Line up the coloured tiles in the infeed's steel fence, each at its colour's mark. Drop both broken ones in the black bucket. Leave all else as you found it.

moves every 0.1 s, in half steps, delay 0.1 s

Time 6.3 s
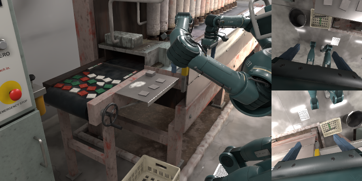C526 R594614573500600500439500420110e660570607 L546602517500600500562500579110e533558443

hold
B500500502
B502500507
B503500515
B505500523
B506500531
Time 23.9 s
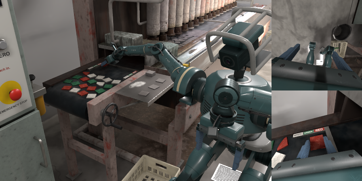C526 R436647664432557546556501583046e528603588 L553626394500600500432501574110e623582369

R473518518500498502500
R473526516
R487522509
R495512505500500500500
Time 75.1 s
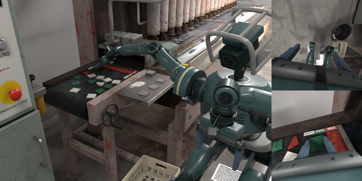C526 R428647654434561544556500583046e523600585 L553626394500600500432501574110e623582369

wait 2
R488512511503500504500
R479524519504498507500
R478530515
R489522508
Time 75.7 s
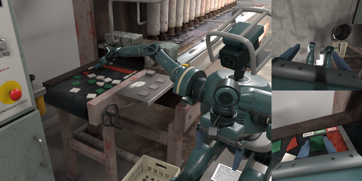C526 R426649656433559545555500583046e521604585 L553626394500600500432500574110e623582369

R493512506
R491506506500500500510
R495502505500500500507
R498500500
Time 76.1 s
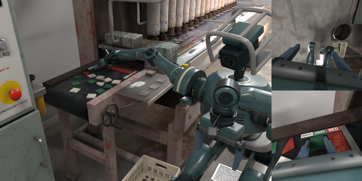C526 R424652658432558545555501583049e518610585 L553626394500600500432500574110e623582369

hold
R500498500504500499500
R498496498514500491500
R498492498525500483500
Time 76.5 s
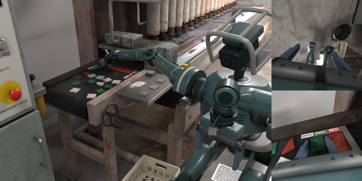C526 R423652658432558545555500583053e518610585 L553626394500600500432500574110e623582369

R507492513522500485500
R520494529513500491500
R517498525
hold
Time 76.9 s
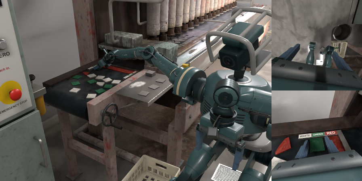C526 R425651660437557553554483582053e516607583 L553626394500600500432501574110e623582369

hold
hold
R497486495
R489474486500500500503
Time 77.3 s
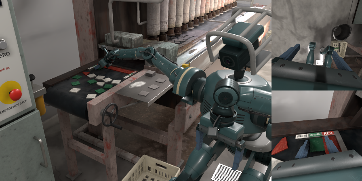C526 R426651662438557553554483582054e516607583 L553626394500600500432500574110e623582369

R474472464498498500500
R459484441494496501500
R450492425492494500500
R445496421492492500500
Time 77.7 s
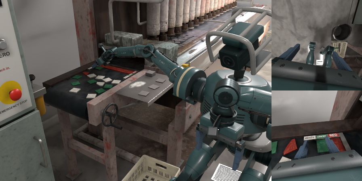C526 R421646655437558551553484583057e515602581 L553626394500600500432501574110e623582369

R445500419490492502500
R444504417490492502500
R444504417490492500500
R445504421492492500500
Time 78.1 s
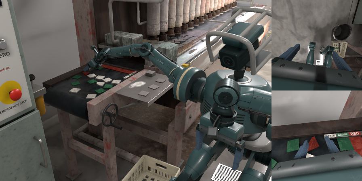C526 R410646638434561544549490587057e510599577 L553626394500600500432501574110e623582369

R451506430492492502500
R462504444490492502500
R474502462490492500500
R485500478492494500500
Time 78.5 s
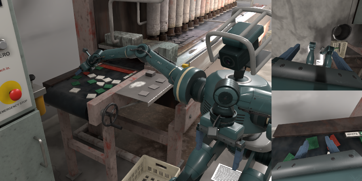C526 R400647624432563537544496589057e505600573 L553626394500600500432501574110e623582369

R492502491494496501500
R497500496
R500500498498498500500
R500498500
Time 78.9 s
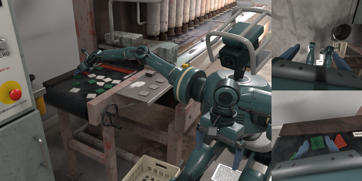C526 R398648621431565532542500591057e504603573 L553626394500600500432501574110e623582369

hold
hold
R490512502
R482524504
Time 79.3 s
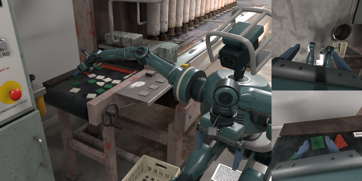C526 R398647621431565531541500591057e504603573 L553626394500600500432500574110e623582369

R485532505
R495524503
R500512500
hold
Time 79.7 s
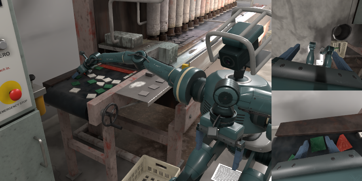C526 R395652622431565531541500591057e501609572 L553626394500600500432500574110e623582369

hold
R500502500500498500485
hold
hold
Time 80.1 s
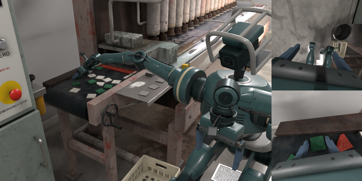C526 R395653621430565531540500591052e501610572 L553626394500600500432500574110e623582369

hold
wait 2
R500488500
R502474502
R519468512502502502500
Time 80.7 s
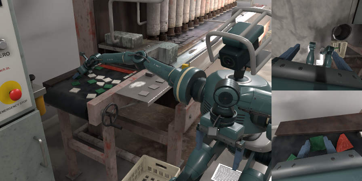C526 R395653621431565531540500591046e501610572 L553626394500600500432501574110e623582369

R540474526500506502500
R559482539500508500500
R573488546500508500500
R585494554500508500500
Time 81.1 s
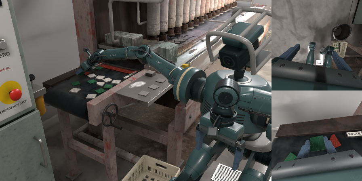C526 R402647626431564533543500590046e507601575 L553626394500600500432501574110e623582369

R591498557500508500500e570466533
R591502557500508498500e569474529
R591504555500508498500
R584504552500508498500
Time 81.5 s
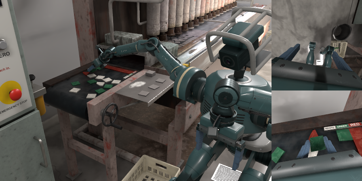C526 R420646637432564537548500588046e522593582 L553625394500600500433500574110e623582369

R570502543500508500500
R552502532500508500500
R533500520500508500500
R517500513500506500500
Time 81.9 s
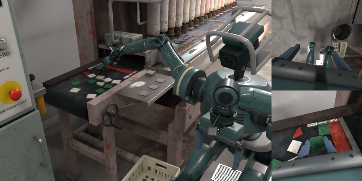C526 R435647646435564541553500585046e532590585 L553626394500600500432500574110e623582369

R507500505500504500500
hold
hold
R500500500
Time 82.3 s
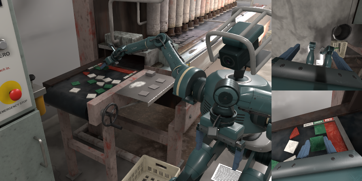C526 R437647648436564543556500583046e532589584 L553626394500600500432500574110e623582369

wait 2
R490512510
R479526519502500500500
R481532516
R489522508
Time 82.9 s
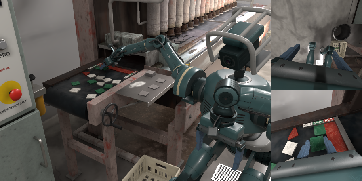C526 R436649649436564543555500583046e530592585 L553626394500600500432500574110e623582369

R493510507
R489506508500500500510
R491502506500500500507
hold
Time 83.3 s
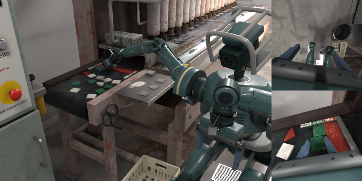C526 R433653652436564543556499583052e527597586 L553626394500600500432500574110e623582369

hold
R500500500502500500500
R500496498514500491500
R500490498525500483500
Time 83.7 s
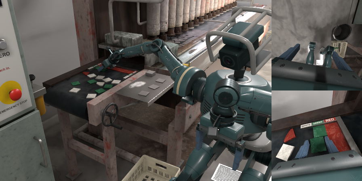C526 R433653652436564543556499583053e527597586 L553626394500600500432500574110e623582369

R509490513523500485500
R518494527513500491500
R515498525
R506500511
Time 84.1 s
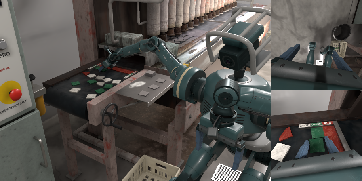C526 R435651654442563552555482582053e523592582 L553626394500600500432501574110e623582369

hold
R502500502502502500500
hold
hold
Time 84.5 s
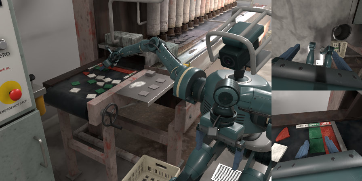C526 R435651655442563552555482582054e523593582 L553626394500600500432500574110e623582369

R500500502500500500500
R500498500
R495486497
R489474488500502500503
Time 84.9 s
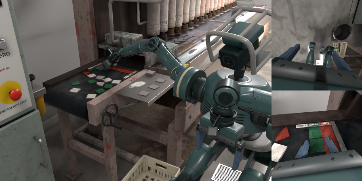C526 R435651655443563553555482582054e523592582 L553626394500600500432500574110e623582369

R476474464496508501500
R463482438492514500500
R453492422490518500500
R451496418490518500500
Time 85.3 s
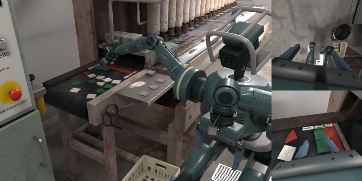C526 R431646648445564554559484579057e518587576 L553626394500600500432501574110e623582369

R450500416490518500500
R450504414489520498500
R450504414489520498500
R450502414488518500500
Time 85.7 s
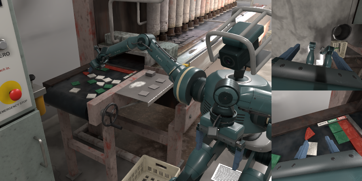C526 R421647631454569556570489571057e506582563 L553626394500600500432501574110e623582369

R450502416488518500500
R450504416490518500500
R450506416490518500500
R453504418490518500500
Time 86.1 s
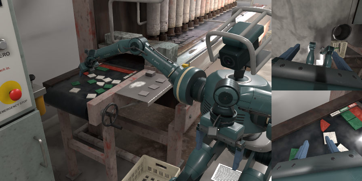C526 R410647613462573556579494561057e497584552 L553626394500600500432501574110e623582369

R459502429488518500500
R466502442490518500500
R478502462490516500500
R487504478492512500500
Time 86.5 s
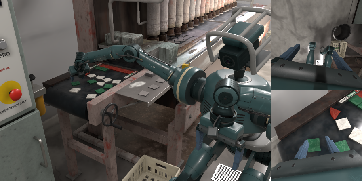C526 R402648599469577556586498550057e489591544 L553626394500600500432501574110e623582369

R494502491
R497500496498502500500
hold
hold
